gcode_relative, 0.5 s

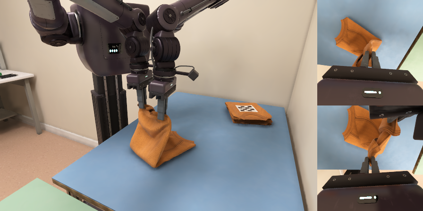R 292 -3 170, 4 3 -100, 57 -82 0, 7. L 411 4 170, -5 -3 -100, 57 -82 -1, 8. Base. Camera 887 -313 431, -78 50 -37, 54 84 0

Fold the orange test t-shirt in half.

T1 G91 G1 X-2.0 Y36.1 Z-19.5 A0.0 B0.1 C0.5 S7.9
T2 G91 G1 X-3.6 Y36.7 Z-20.2 A-0.1 B0.1 C0.9 S7.9
